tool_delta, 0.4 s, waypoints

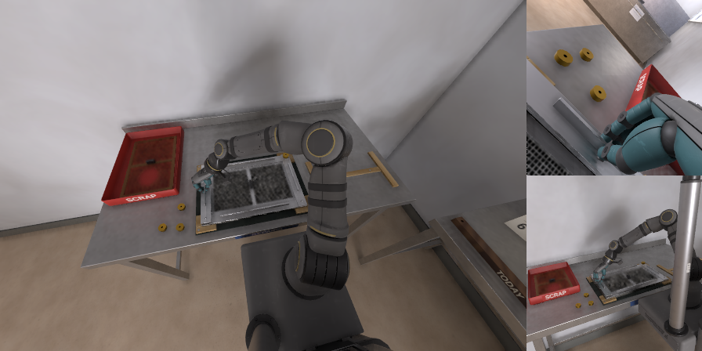R -227 587 355, -6 100 -2, -98 -6 -19, 0, tips 13 35 104, 20 45 105, 5 45 105. Base. Head -12 54. Camera 629, 0 81 58, 100 0 0

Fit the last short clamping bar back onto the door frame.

R500501507t506539471i494476486m498480486 B500500500 E500500
